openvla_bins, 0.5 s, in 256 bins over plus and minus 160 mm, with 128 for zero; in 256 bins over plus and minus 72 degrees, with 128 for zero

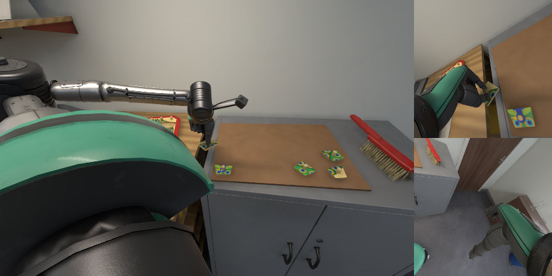R 406 224 -90, 7 80 60, 86 -35 37, 96, tips 15 -12 123, 21 106 124, 4 106 125, -13 107 122, -28 104 102. L 2 5 605, 7 80 60, 12 59 -80, 1, tips 15 -34 125, 16 -56 126, 6 -44 67, -10 -41 59, -21 -40 54. Base. Head 60 35. Camera 1357, -7 -80 -60

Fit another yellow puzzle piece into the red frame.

128 128 128 128 128 128 255 128 128 128 128 128 128 128 128 128 128 128 128 128 128 128 47 104 169 126 107 111 0 128 128 128 128 128 128 128 128 128 128 128 128 128 128 128 128 128 128 128 128
